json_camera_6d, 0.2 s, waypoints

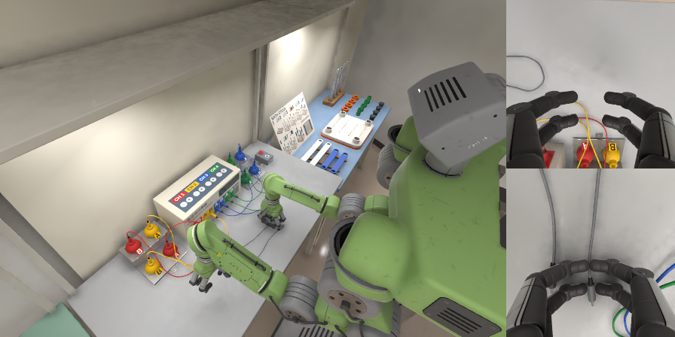R 80 248 1176, 1 75 66, -82 -37 43, 0, tips 18 -8 132, 18 6 131, -18 14 130, -18 -13 131. L -144 372 882, -3 73 68, -57 54 -61, 33, tips 18 25 131, 18 -25 130, -18 -25 130, -18 25 130. Base. Camera 977, 3 -73 -68
{"right": {"position": [0.080, 0.248, 1.176], "rotation": [-0.572, 0.543, -0.614, -0.820, -0.374, 0.433], "gripper": 0.000, "thumb": [0.018, -0.008, 0.132], "index": [0.018, 0.006, 0.131], "middle": [-0.018, 0.014, 0.130], "ring": [-0.018, -0.013, 0.131]}, "left": {"position": [-0.144, 0.372, 0.882], "rotation": [0.818, 0.411, -0.401, -0.574, 0.544, -0.613], "gripper": 0.033, "thumb": [0.018, 0.025, 0.131], "index": [0.018, -0.025, 0.130], "middle": [-0.018, -0.025, 0.130], "ring": [-0.018, 0.025, 0.130]}, "base": [0.000, 0.000, 0.000]}

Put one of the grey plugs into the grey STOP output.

{"right": {"position": [0.081, 0.250, 1.177], "rotation": [-0.574, 0.543, -0.613, -0.819, -0.373, 0.437], "gripper": 0.000, "thumb": [0.018, -0.004, 0.129], "index": [0.018, -0.001, 0.127], "middle": [-0.018, 0.008, 0.128], "ring": [-0.018, -0.007, 0.128]}, "left": {"position": [-0.144, 0.372, 0.883], "rotation": [0.818, 0.411, -0.402, -0.574, 0.543, -0.613], "gripper": 0.033, "thumb": [0.018, 0.025, 0.131], "index": [0.018, -0.025, 0.130], "middle": [-0.018, -0.025, 0.130], "ring": [-0.018, 0.025, 0.130]}, "base": [0.000, 0.000, 0.000]}
